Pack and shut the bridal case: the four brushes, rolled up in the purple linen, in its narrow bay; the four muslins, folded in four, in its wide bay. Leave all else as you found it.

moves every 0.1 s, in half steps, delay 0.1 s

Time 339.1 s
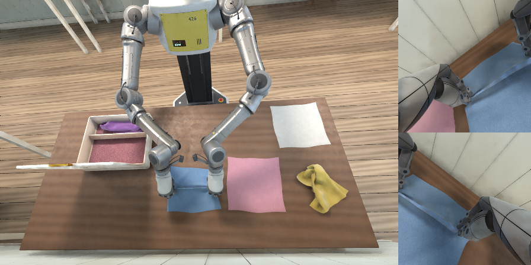C564 R446745293500600501502501400000t517542635i527552635m507553636r488551632e397695393 L496746295500600501497499600000t518455635i527446636m506445636r489449632e548677391

R500482502t503524491 L499482504t503476490
R499484504t503524491 L499484504t503476490
R499488504t503524490 L500488502t503476490
R500492502t503523490 L500492502500500498500t503476490
R500496502500498502500t503523490 Lt503476490
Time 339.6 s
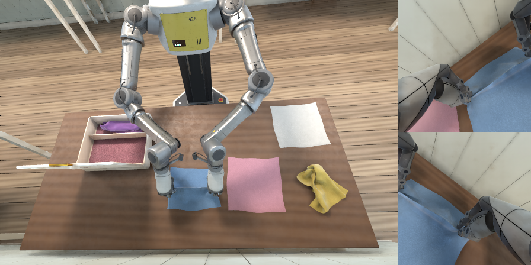C564 R446742294500600501502501400000t517543635i527553635m507554636r488551632e396694393 L496742295500600501497499600000t518455635i527446636m506445636r489449632e549675391

R500498502t503523490 Lt503476490
R500500502500500500500t503523491 Lt503476490
Rt503523491 Lt503476490
Rt503523491 Lt503476490
Rt503524491 Lt503476490
Rt503524491 L502498502t503476490
R500496502t503523490 L502496502t503476490
R499492504t503523490 L499492504t503476490
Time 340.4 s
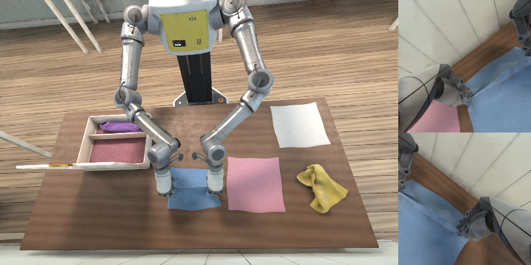C564 R446741294500600501502501400000t517543635i527553635m507554636r488551632e396693392 L496741295501600501497499600000t518455635i527446636m506445636r489449632e549675391

R499484506t503523490 L499486506t503476490
R499478506t503523491 L501478506500502500500t503476490
R499470506t503523491 L501470506t503476490
R499466508t503523491 L499464506t503476490e506474497
R499462510t503524491 L499462508t503476490
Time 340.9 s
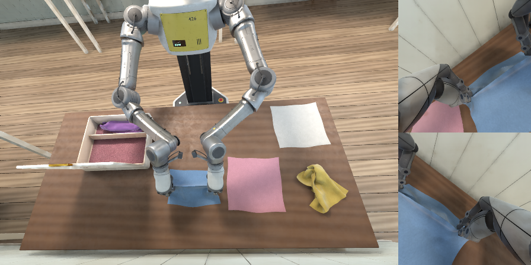C564 R446735295500600501502501400000t517542635i527552635m507553636r488551632e394691392 L496736296501600501498499600000t518455635i527446636m506445636r489449632e551671390

R498460512t503524491 L501462510t503476490
R500462514t503523490 L500460512502500502500t503476490
R500464514t503523490 L500460514t503476490
R499464518t503523490e484482496 L501464518t503476490
R499464522t503523491 L501468522t503476490
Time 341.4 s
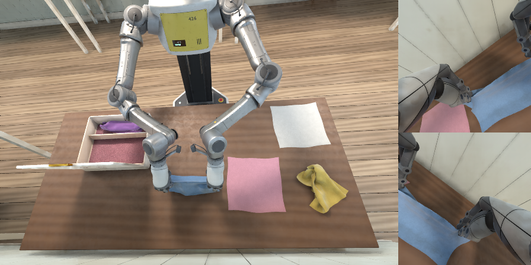C564 R446725298500600501502501400000t517542635i527552635m507553636r488551632e389688391 L495725299499600501498499600000t518455635i527446636m506445636r489449632e556665391

R498468526t503523491 L501468524t503476490
R498472530t503523491 L500470528t503476490
R499476534t503524491 L499476534t503476490e520482505
R499482536t503524491 L499480536t503476490e521484507
R499488538t503523490 L501486538t503476490e521488507
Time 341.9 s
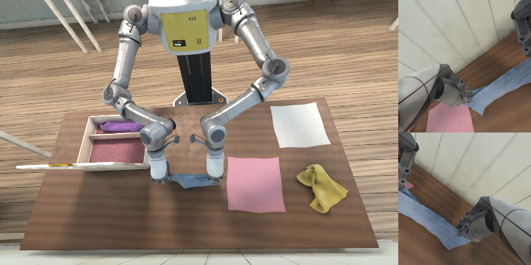C564 R446717305500600500502500400000t517543635i527553635m507554636r488551632e384687393 L495717306500600501498499600000t518455635i527446636m506445636r489449632e562660393

R499494538t503523490 L499494538t503476490
R497496534t503523490 L499498534t503476490
R498498526t503523491 L500500528t503476490
R499500518t503523491 L501500518t503476490
R500500512t503523491 L501500510t503476490
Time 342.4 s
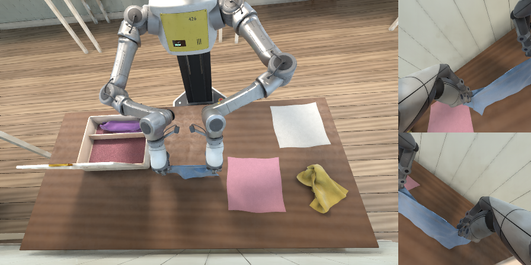C564 R446715313500600500502500400000t517543635i527552635m507553636r488551632e380689394 L495715314499600501498499600000t518455635i527446636m506445636r489449632e567660394

Rt503523491 L499500506t503476490
Rt503523491 L499500504t503476490
Rt503524491 Lt503476490
Rt503524491 Lt503476490
Rt503523490 Lt503476490
